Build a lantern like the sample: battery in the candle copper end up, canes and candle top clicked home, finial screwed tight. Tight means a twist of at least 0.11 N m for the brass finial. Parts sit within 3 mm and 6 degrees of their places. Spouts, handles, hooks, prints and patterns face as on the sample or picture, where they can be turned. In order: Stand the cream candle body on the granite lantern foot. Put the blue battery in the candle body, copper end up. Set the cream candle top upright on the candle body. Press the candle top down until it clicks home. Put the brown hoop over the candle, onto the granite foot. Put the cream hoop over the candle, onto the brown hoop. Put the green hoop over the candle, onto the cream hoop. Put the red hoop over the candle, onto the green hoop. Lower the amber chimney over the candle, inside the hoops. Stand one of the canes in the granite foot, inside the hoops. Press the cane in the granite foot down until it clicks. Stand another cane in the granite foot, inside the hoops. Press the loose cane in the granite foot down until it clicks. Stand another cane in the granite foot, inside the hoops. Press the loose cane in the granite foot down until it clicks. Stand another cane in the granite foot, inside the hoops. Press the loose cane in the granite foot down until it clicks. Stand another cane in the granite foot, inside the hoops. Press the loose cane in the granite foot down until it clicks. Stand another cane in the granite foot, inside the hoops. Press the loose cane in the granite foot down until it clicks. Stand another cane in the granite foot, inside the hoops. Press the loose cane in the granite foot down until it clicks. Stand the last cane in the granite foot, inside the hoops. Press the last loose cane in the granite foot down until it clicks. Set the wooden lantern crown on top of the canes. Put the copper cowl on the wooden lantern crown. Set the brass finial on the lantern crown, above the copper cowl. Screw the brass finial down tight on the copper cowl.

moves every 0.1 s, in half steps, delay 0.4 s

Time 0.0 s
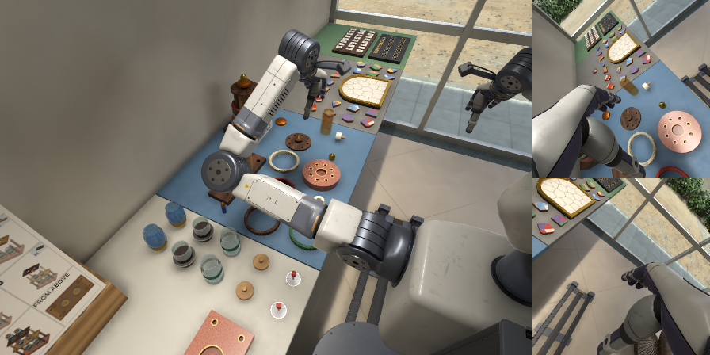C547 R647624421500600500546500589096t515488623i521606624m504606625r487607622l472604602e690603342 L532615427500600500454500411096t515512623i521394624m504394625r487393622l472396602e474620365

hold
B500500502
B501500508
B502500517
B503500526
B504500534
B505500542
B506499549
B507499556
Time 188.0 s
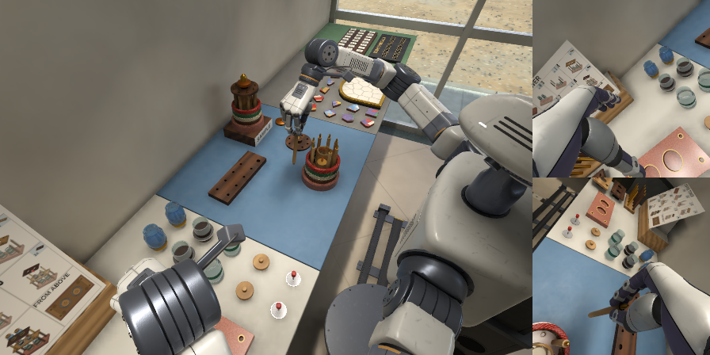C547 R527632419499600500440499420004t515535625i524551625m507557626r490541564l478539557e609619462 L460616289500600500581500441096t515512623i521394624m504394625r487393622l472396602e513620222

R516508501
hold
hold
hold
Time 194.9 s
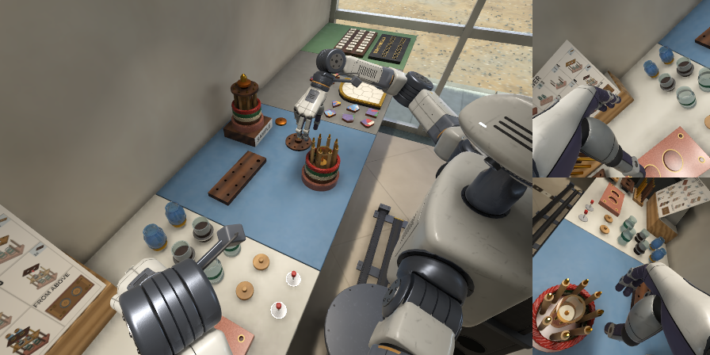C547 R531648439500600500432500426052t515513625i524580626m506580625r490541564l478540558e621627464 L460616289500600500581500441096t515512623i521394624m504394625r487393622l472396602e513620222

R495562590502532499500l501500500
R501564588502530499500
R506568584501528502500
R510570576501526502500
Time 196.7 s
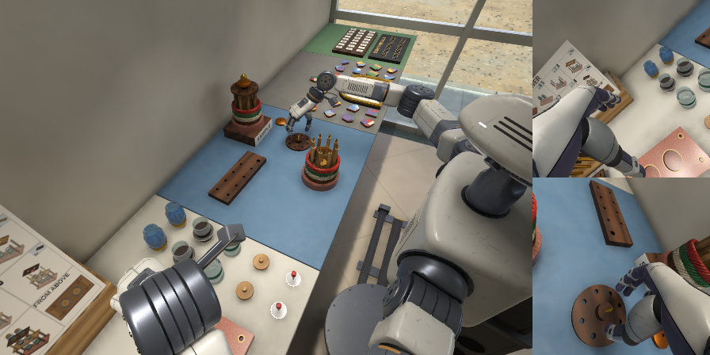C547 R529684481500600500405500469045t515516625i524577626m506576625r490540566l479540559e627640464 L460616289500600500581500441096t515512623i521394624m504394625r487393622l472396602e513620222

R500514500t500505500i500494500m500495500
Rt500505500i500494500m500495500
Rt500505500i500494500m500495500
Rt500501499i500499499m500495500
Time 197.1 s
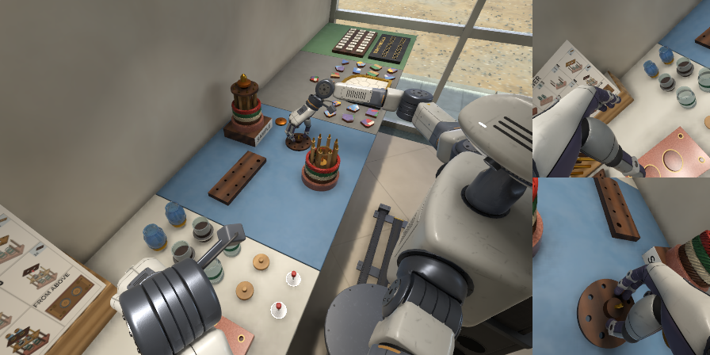C547 R529691481500600499405500468035t515521625i524570626m506571625r490540566l479540559e627643464 L460616289500600500581500441096t515512623i521394624m504394625r487393622l472396602e513620222

Rt500507498i499495498m500498499
Rt501520495i498490497m500494497r500500498l500500498
Rt503531490i498485496m500489495r500500497
Rt503532489i498484495m499487495r500500497l501500497
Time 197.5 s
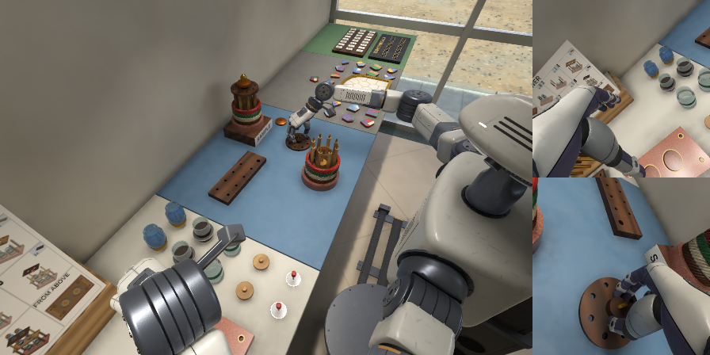C547 R529692481500600499405500468026t515524624i524565625m506566625r490540566l479539559e627643464 L460616289500600500581500441096t515512623i521394624m504394625r487393622l472396602e513620222

Ri497482494m499486494r500500497
R498492501r500500497l501500498
R500478500t504531488r500500497l500500498
R499452498r500500497l500500498
R499422498e501462504
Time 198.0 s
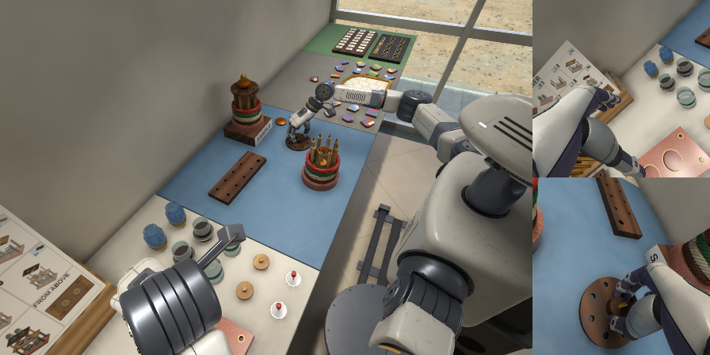C547 R529692481500600499405500469024t515527624i524565626m506565625r490540563l479540556e627643464 L460616289500600500581500441096t515512623i521394624m504394625r487393622l472396602e513620222

R500398500r500501497l500501498e496456505
R500388500e497456502
R504386492502498499500
R505388479500492500500r500501499l500501498
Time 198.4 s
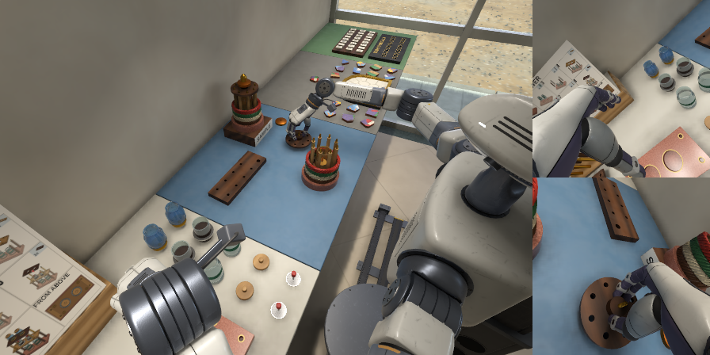C547 R529684481500600500405500469023t515527624i524565626m505565625r490540559l479540554e627639464 L460616289500600500581500441096t515512623i521394624m504394625r487393622l472396602e513620222

R513396459500484500500
R519410440500474500500
R526424423500468500500r499501499
R529442410499462498500e512478499
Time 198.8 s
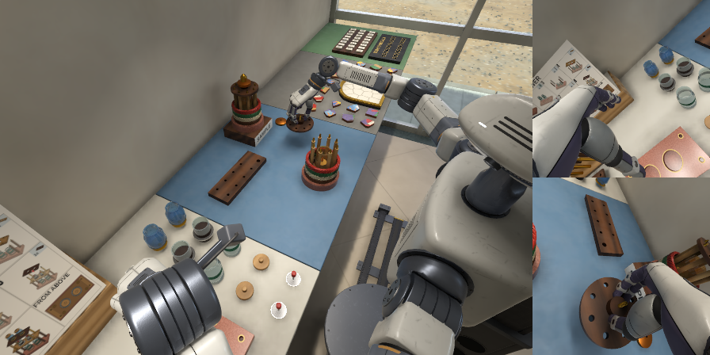C547 R530661480500600500406500467023t515527624i524565626m505565625r490541557l479541552e626631465 L460616289500600500581500441096t515512623i521394624m504394625r487393622l472396602e513620222

R530456405499460498500
R530470405499460498500
R532480403499460498500
R531490406497460500500
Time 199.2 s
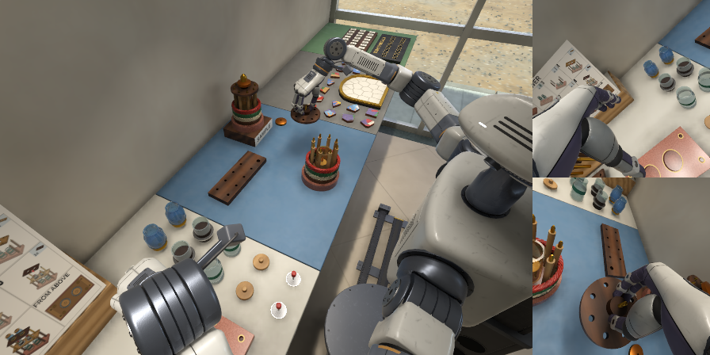C547 R534646465500600500415500448023t515527624i524565626m505565625r490542556l478541551e627626465 L460616289500600500581500441096t515512623i521394624m504394625r487393622l472396602e513620222

R530500407497462500500
R529508410497462500500
R524512424500468500500
R516514450500478500500e500502500
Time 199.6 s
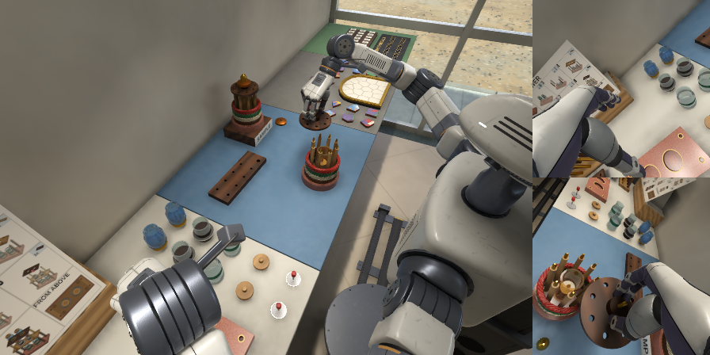C547 R541641444500600500434500424023t515527624i524565626m505565625r490542556l478541551e628625465 L460616289500600500581500441096t515512623i521394624m504394625r487393622l472396602e513620222

R509514471499488498500
hold
hold
hold
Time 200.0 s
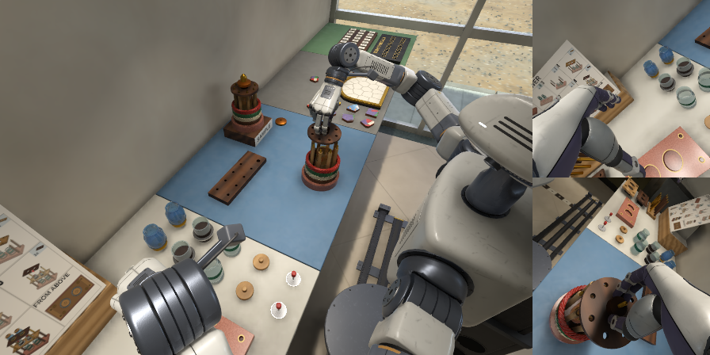C547 R545643431500600501450501414023t515527624i524565626m505565625r490542556l478541551e628627465 L460616289500600500581500441096t515512623i521394624m504394625r487393622l472396602e513620222

R500500500
R500502500
R500506500497502500500
R500510500496504498500
R499512498
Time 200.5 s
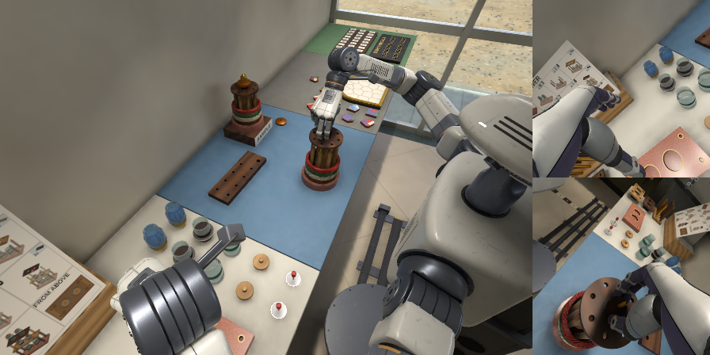C547 R546644430501600500451500413023t515527624i524565626m505565625r490542556l478541551e628627465 L460616289500600500581500441096t515512623i521394624m504394625r487393622l472396602e513620222

R499510498
R500510500
R500512500
R500514500
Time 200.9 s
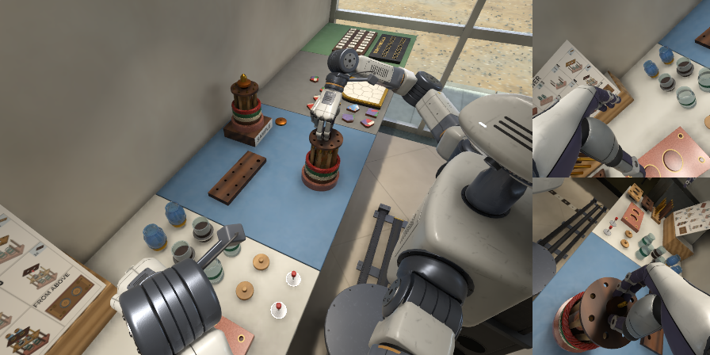C547 R546646430502600498450499414023t515527624i524565626m505565625r490542556l478541551e628628465 L460616289500600500581500441096t515512623i521394624m504394625r487393622l472396602e513620222

R500514500
R500512500
R500512500
R500512500
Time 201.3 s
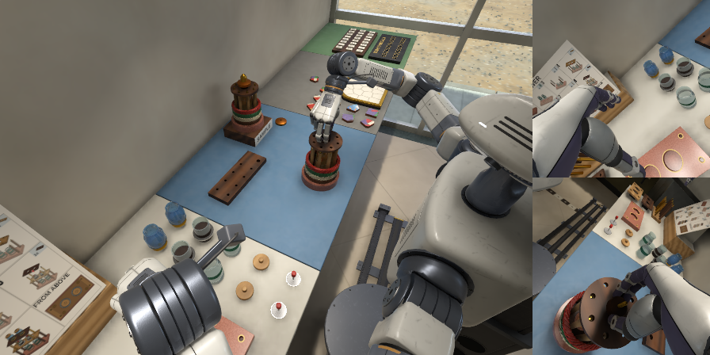C547 R546648430502600498450499414023t515527624i524565626m505565625r490542556l478541551e629629465 L460616289500600500581500441096t515512623i521394624m504394625r487393622l472396602e513620222

R500514500
R498518501
R498522501
R498526501
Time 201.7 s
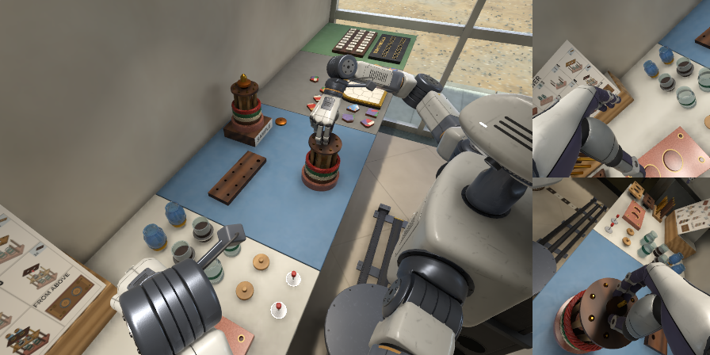C547 R546650430502600498450499414023t515527624i524566626m505565625r490542556l478541551e629630465 L460615289500600500581500441096t515512623i521394624m504394625r487393622l472396602e513620222

R500530503
R500534503
R500536503
R500538503
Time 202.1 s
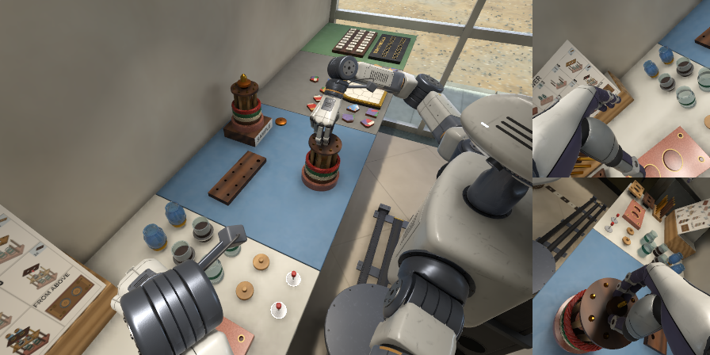C547 R546650430501600499450499414023t515527624i524565626m505565624r490542556l478541551e629630465 L460615289500600500581500441096t515512623i521394624m504394625r487393622l472396602e513620222

R500542503
R498502504500500500500
R498502504499500498500
hold
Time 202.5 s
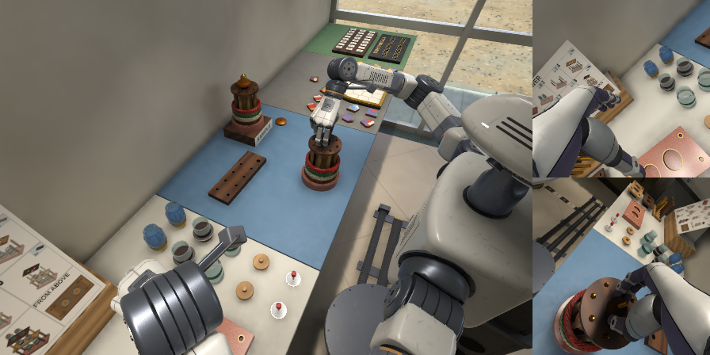C547 R546651429501600498449499414023t515526624i524565625m505564624r490542556l478541551e630631465 L460615289500600500581500441096t515512623i521394624m504394625r487393622l472396602e513620222

hold
hold
L498502501
Rt502528490i498484495m500488495r500501500
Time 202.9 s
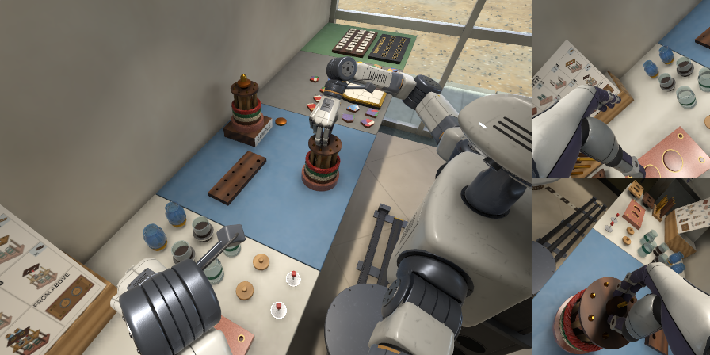C547 R546651430502600498449499414023t515526624i524565626m505564624r490542556l478541551e629631465 L459616289500600500581500441096t515512623i521394624m504394625r487393622l472396602e513620222

R500500500t501513497i499493498m500495498
R500498500t500499500i500501500m500501500r500499500
R500486500t500497500i500503500m500503500r500499500
R501472502t500496500i500504500m500504500
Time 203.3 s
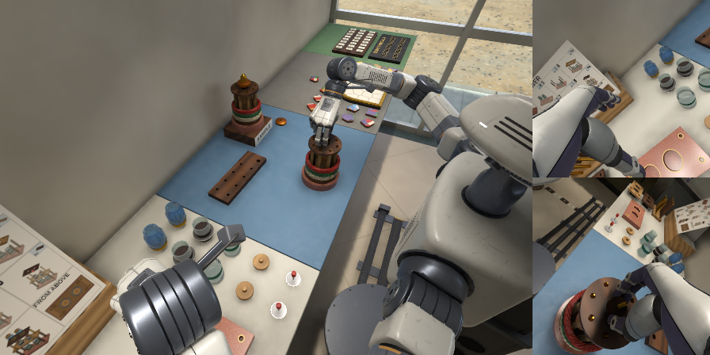C547 R546651430501600498449499414024t515526624i524565626m505564624r490543556l478541551e629631465 L460616289500600500581500441096t515512623i521394624m504394625r487393622l472396602e513620222

R499464508500504500500t500489499i499513499m500513500r500499502l500499501
R492466520502510499500t500478500i499524500m500524501r500499506l500498505
R481478548502524499500t500481500r500499505l500499504
R470496575500540500500i500511500m501512500l501498504
R463514596500550500500t500497500r500500502l501499504e514494500
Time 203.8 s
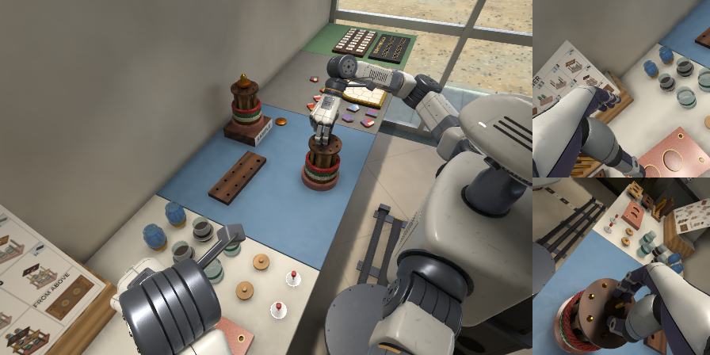C547 R546647430501600498449499414031t515522624i524569626m505568625r490542556l478541551e629629465 L460616289500600500581500441096t515512623i521394624m504394625r487393622l472396602e513620222

R462526601500554500500r500500502l501500504
R460530602501554502500r500500502
R460534602501554502500r500500502
R460538602503554500500r500500502l500500501
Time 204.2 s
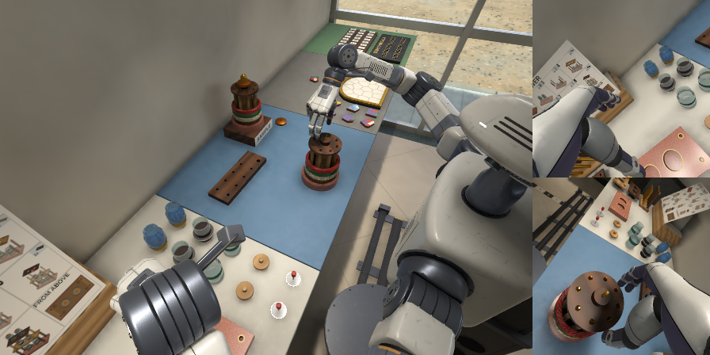C547 R540645443502600498430499429074t515502624i523591626m506591625r490540562l479539556e629628465 L460616289500600500581500441096t515512623i521394624m504394625r487393622l472396602e513620222

R461542600503552500500r500500502
R461544600503552500500
R459546598503552500500
R459548598503552500500e472504498
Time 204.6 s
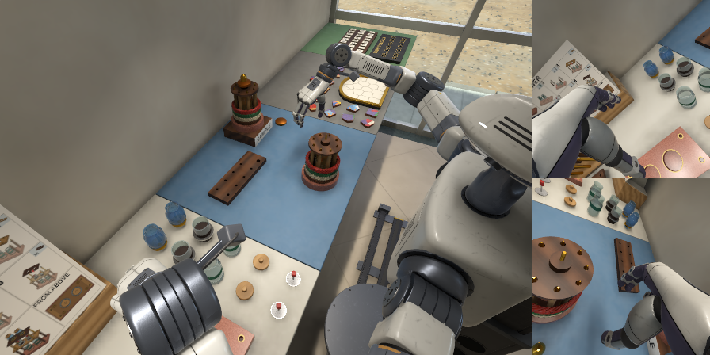C547 R533650461501600497411499455074t515502624i523591626m506591625r490540564l479539559e629629465 L460616289500600500581500441096t515512623i521394624m504394625r487393622l472396602e513620222

R459550598503552500500e468502496
R463552596503552500500
R462554594503552500500
R462560591503550500500
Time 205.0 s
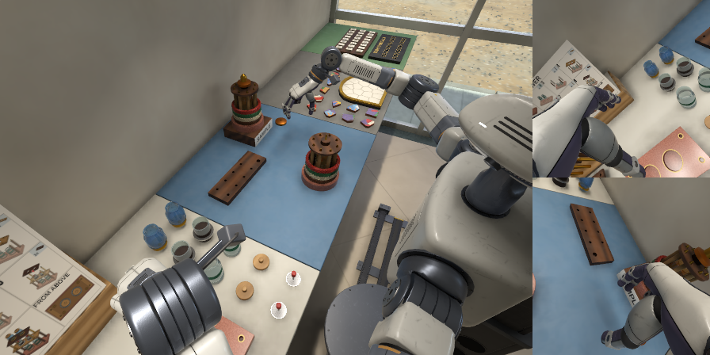C547 R526659481500600498401500490074t515502624i523591626m506591625r490540566l479539560e624630465 L460616289500600500581500441096t515512623i521394624m504394625r487393622l472396602e513620222

R462564588503546500500
R467570580503542500500
R470574571503538500500
R477566551503528500500
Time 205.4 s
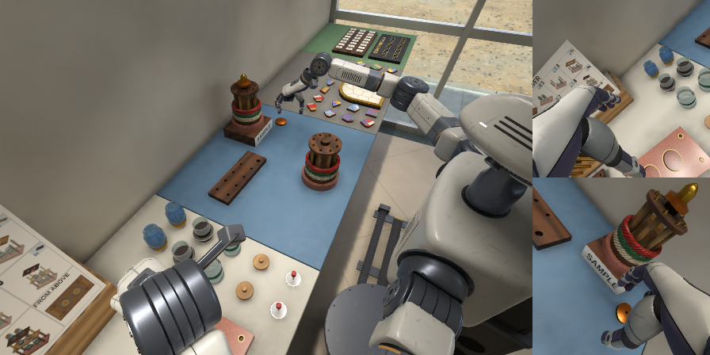C547 R518669501500600499403500525074t515502624i523591626m506591625r490540566l479539560e614632463 L460616289500600500581500441096t515512623i521394624m504394625r487393622l472396602e513620222

R485552528502516499500
R494530512
hold
R500502500501500502500
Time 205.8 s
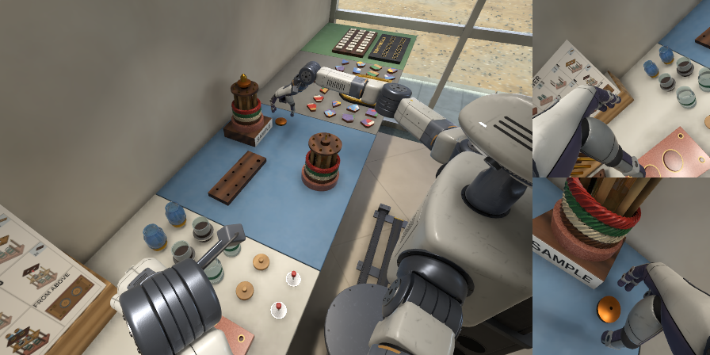C547 R512683516500600499414500551074t515502624i523591626m506591625r490540566l479539560e600636459 L460616289500600500581500441096t515512623i521394624m504394625r487393622l472396602e513620222

hold
hold
R499508498t500506500i500497500m500495500
R499516498
